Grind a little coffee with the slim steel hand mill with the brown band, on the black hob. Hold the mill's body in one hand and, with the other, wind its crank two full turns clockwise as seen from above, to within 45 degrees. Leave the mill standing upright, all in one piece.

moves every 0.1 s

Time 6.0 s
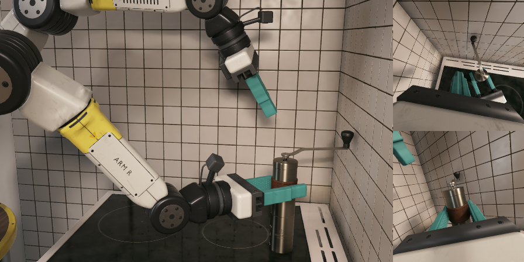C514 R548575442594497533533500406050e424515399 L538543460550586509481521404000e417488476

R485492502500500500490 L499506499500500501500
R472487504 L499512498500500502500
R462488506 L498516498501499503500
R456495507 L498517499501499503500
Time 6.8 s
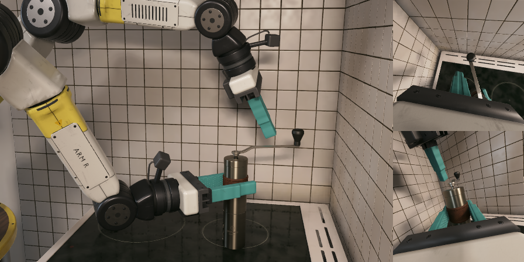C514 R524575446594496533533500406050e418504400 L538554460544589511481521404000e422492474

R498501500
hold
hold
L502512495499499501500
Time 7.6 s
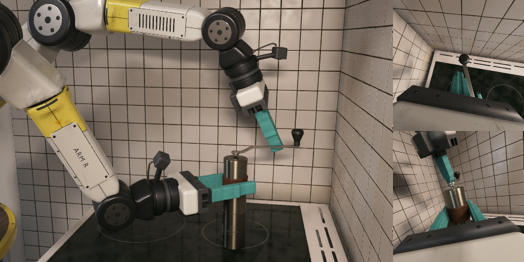C514 R524575446594497533533500406050e417504400 L541560454544590505481515403000e425497473

L507499476490502497500
L505499466487502499500
L502498458485503501500
L494498456484503505500
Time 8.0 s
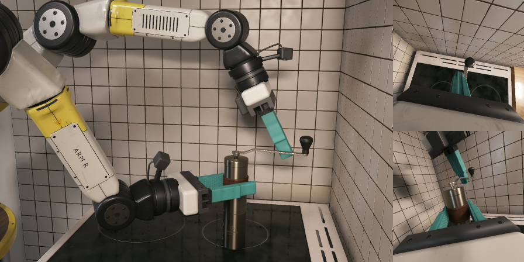C514 R524575446595496532532501405050e418504400 L543560441544589489478499402000e428499474

L487499457485503508500
L478499460488503512500
L470498463492503514500
L463498468496503515500
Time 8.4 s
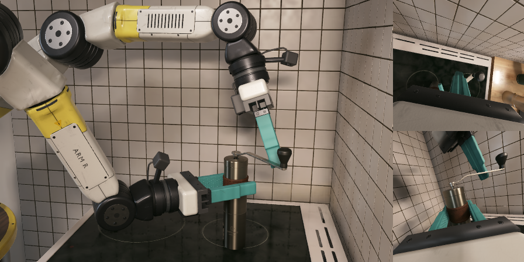C514 R524575445595496532532501405050e418504400 L535560425528592473476479405000e431505471

L458498476500503516500
L455498485504502515500
L453498493507501512500
L453498503509501509500
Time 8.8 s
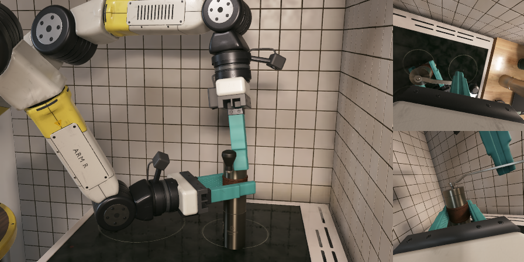C514 R524575446594496533533500405050e418504400 L515560418507597478479480404000e429502467

L454498511510501507500
L458498519510501504500
L462497525509501502500
L468497532508500501500
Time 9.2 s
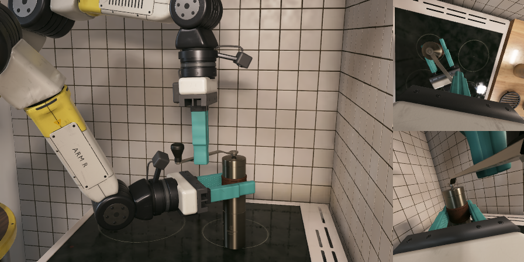C514 R524575446594496533533500406050e417503400 L498559427503600492478493403000e417489470

L474498537507500499500e478479519
L482499541505500499500
L489499543504500499500
L498499543504500500500
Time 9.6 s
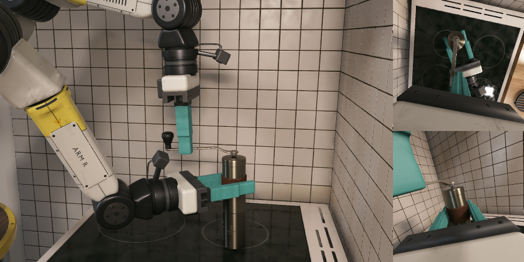C514 R524575446594497533533499405050e417503400 L493559443506600498478499403000e408480479

L505499543505500501500
L514500542506500500500
L521500540507500499500
L528500534508500498500
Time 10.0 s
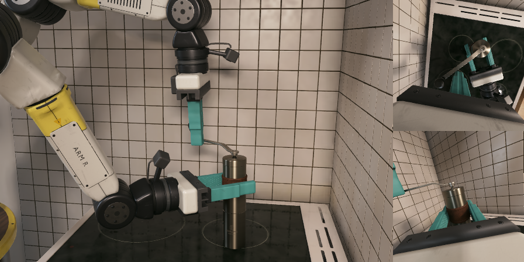C514 R524575446594497533533499406050e417503400 L500559461506600506477508403000e410482482

L534501528509500497500
L538501519509500494500
L541501512508500491500
L543501505506501488500
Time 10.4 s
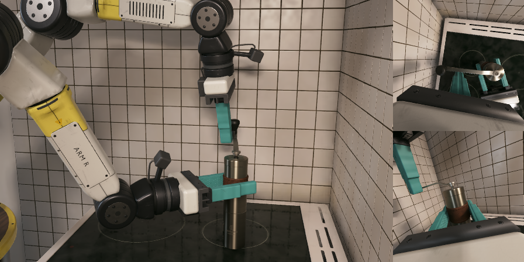C514 R525575446595497532532500405051e418503400 L518560469515597517478521405000e420490479

L544501497503501486500
L542500486500502484500
L539500478496502484500
L534499471492502486500
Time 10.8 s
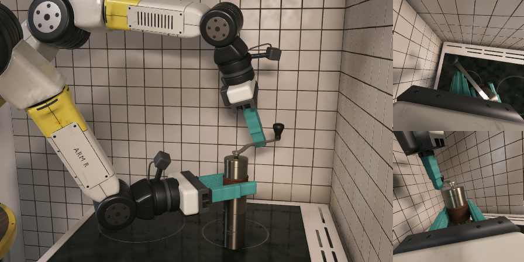C514 R525575446595497532532501405050e418504400 L535561462536592514481522404000e424495475

L529499465488503488500
L521498460485503490500
L512498457483503494500
L504498455482503500500
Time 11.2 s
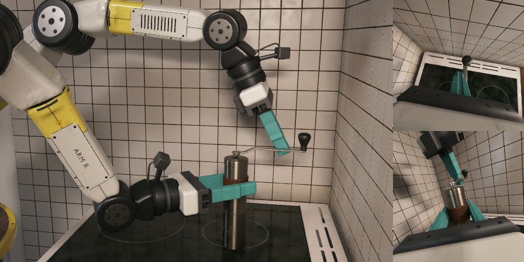C514 R525575446595496532533500405050e418504400 L543560444545589492478502402000e427498475

L496499455483503504500
L487500456485503508500
L478499458488503512500
L470499464492503515500
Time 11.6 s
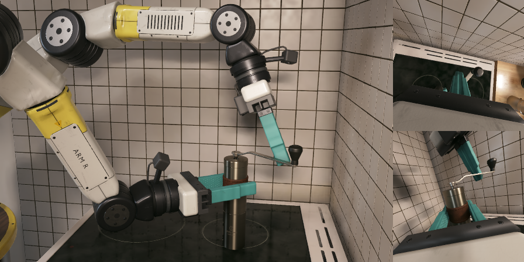C514 R524575445595496532532501405050e418504400 L537560427531591474476480405000e431504473

L463498468495503516500
L458498476500502515500
L455498484504502514500
L453498493507502513500
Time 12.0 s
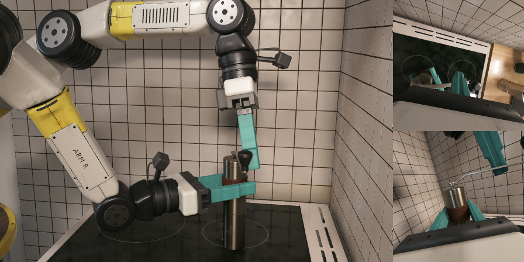C514 R524575446594496533533500405050e418504400 L520560418511596475478478405000e431505468

L452498502509502511500
L454498511510501507500
L457498518510501504500
L461498525509501502500e476473514
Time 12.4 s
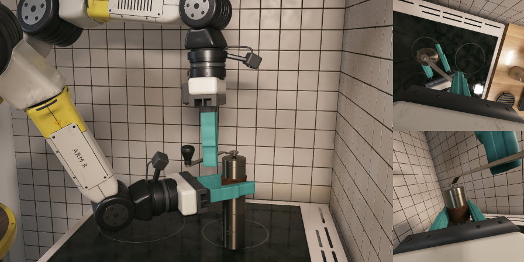C514 R524575446594496533533500405051e418504400 L502559424503599488478489403000e422493470

L467498532508500500500
L474499537507500499500
L481499539506500500500
L490499543505500500500
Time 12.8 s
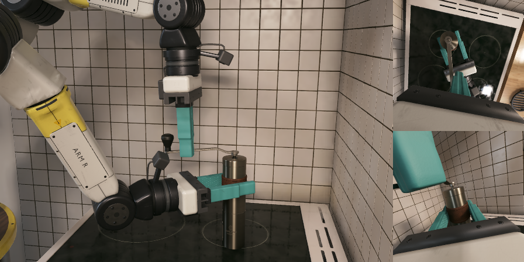C514 R524575446594497533533499406050e418504400 L493559440505600498478499403000e411482478

L497499544504500500500
L505499544504500500500
L513499542505500500500
L521500539507500499500
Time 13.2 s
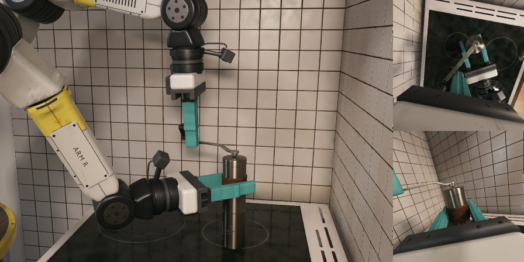C514 R524575446594497533533499406050e417503400 L497559458505600503477505403000e409481483

L527501534508500498500
L533501527509500496500
L538501522509500494500
L541501513508500491500
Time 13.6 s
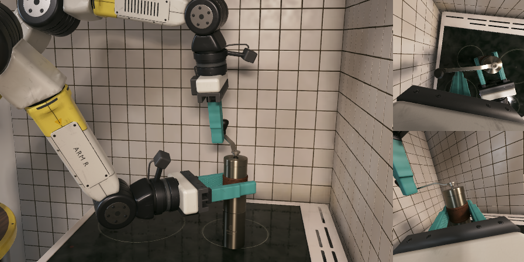C514 R525575446594497533533500405051e417503400 L512560468512598515478517404000e418488481

L543501506506500489500
L543500496503501486500
L542500488500502485500
L538500480497502485500
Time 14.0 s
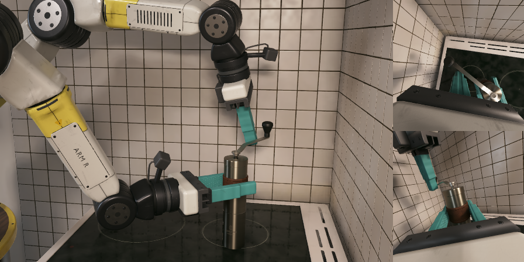C514 R525575446594497533533500406050e418504400 L531560465530594517480524405000e424495477

L533500475494502486500
L525499473491502488500
L518498475491502491500
L511498479492502494500
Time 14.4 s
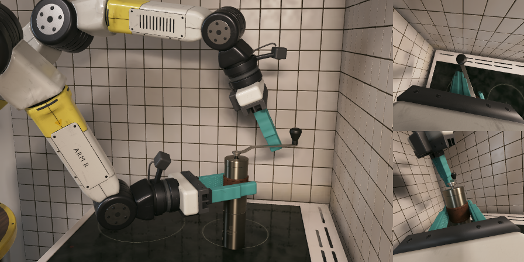C514 R525575446595497532532501405050e418504400 L541560455544590506481516403000e426497475

L506499484494501497500
L500498497499500499500
L495495508503500500500
L492483511504500499500
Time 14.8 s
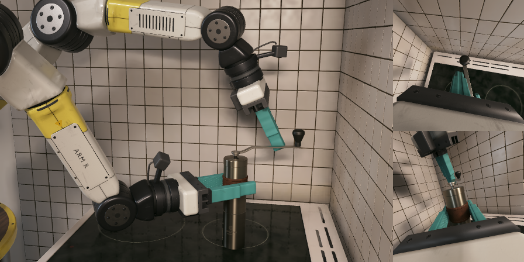C514 R524575446594496533533500406050e418504400 L541559455545589505480516403000e426497476

L492472510503500497500
L494468506501501495500
L496473503500501495500
L498484501
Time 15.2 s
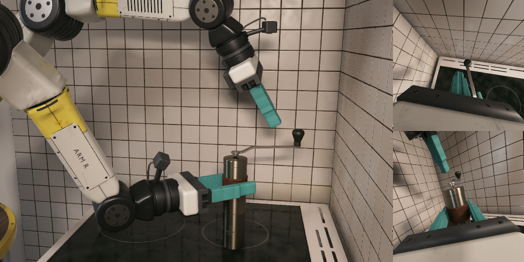C514 R524575446594496534534500406050e418504400 L540547457551586506481518404000e420490477

L498494500
hold
hold
hold
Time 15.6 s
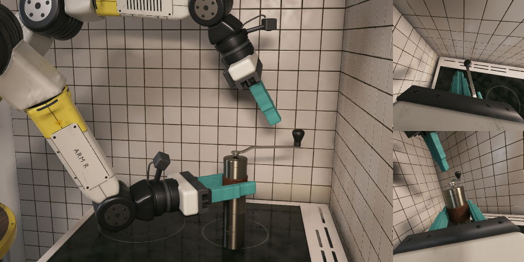C514 R524575446594496534534500406050e418504400 L540546457551586506481518404000e420490477

R499501500500500500540 L499499500500500500540
L499499500500500500540
L499500500500500500540
L499499500500500500540
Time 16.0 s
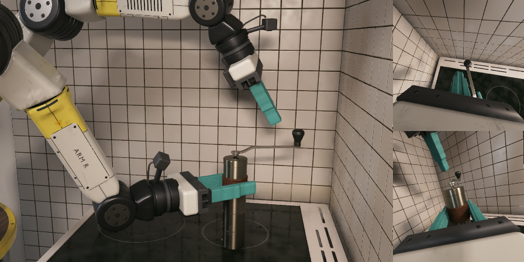C514 R524575446594496534534500406050e418504400 L540547457550586506481518404008e420490477

L498499500500500499540
L498499499500500499531
hold
hold
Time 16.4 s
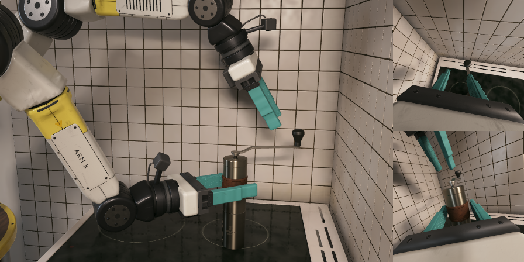C514 R524576446594497534534500406076e418504400 L540546457551586506481518404050e419490477

hold
hold
R493498497 L495495501
R482498494 L490489501
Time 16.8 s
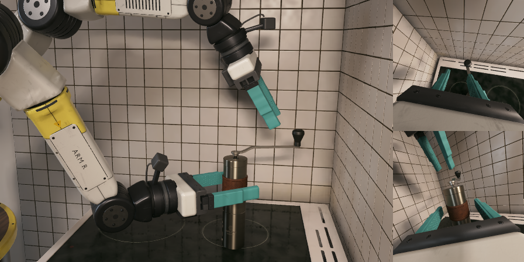C514 R522576445594497533534500406090e418504399 L539545457551586506481518404050e419489477

R472497490 L482483502
R465497487 L476480502
R461497485 L472481503e481484509
R461497485 L470483503
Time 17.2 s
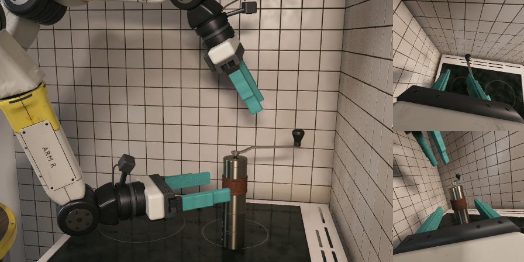C514 R509575441594497533533500406090e413498396 L530539458551586506481518404050e410482481

R464497487 L471486504
R469498489 L475490502
R479498492 L482494501500500501500
R490499497
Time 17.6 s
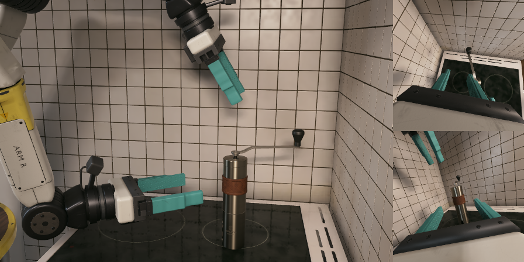C514 R496574436594497533533500406090e409494393 L520534460551586506481518404050e401476484

hold
hold
L498499500
hold
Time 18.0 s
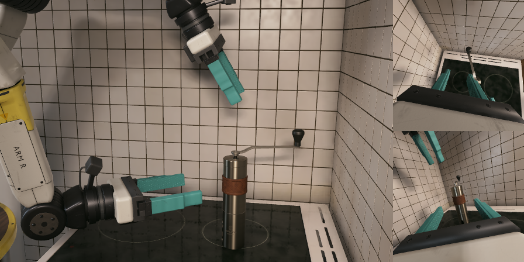C514 R496574436594497533534500406090e409494393 L520534460551586506481518404050e401476484

hold
hold
hold
hold
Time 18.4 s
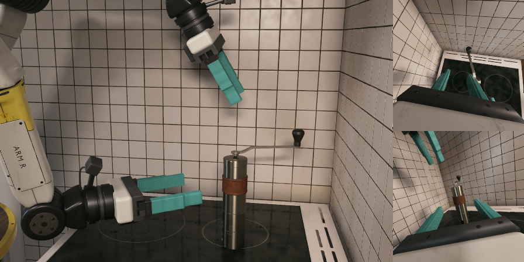C514 R496574436594496534534500406090e409494393 L520534460551586506481518404050e401476484

hold
hold
hold
hold
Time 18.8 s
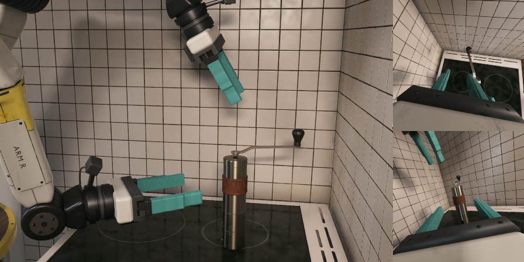C514 R496574436594496534534500406090e409494393 L520534460551586506481518404050e401476484

done
